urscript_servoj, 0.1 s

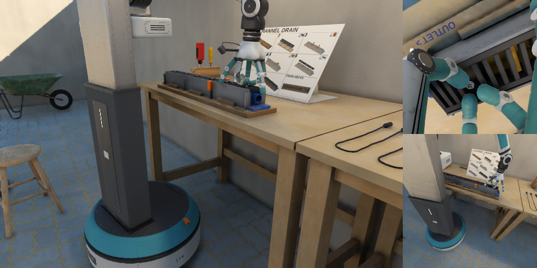R joints 79 47 98 0 39 -78, 164 -524 943, -1 7 -100, 100 -2 -1, 17, tips 0 -15 133, 93 -30 143, 10 13 133, -11 14 133, -93 -30 143. Torso joints 823. Base. Camera -600 -1103 1100, 64 69 -34, 73 -69 -1
servoj([1.3753, 0.8213, 1.7048, 0.0036, 0.6847, -1.3604])
rq_move(228)
set_thumb([0.000, -0.015, 0.133])
set_index([0.093, -0.030, 0.143])
set_middle([0.010, 0.013, 0.133])
set_ring([-0.011, 0.014, 0.133])
set_little([-0.093, -0.030, 0.143])
set_torso([0.823])
set_base([0.000, 0.000, 0.0000])

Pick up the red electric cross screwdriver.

servoj([1.3750, 0.7870, 1.7353, 0.0026, 0.6660, -1.3594])
rq_move(210)
set_thumb([0.000, -0.021, 0.133])
set_index([0.106, -0.035, 0.135])
set_middle([0.013, 0.017, 0.133])
set_ring([-0.013, 0.017, 0.133])
set_little([-0.108, -0.035, 0.133])
set_base([0.000, 0.000, 0.0001])
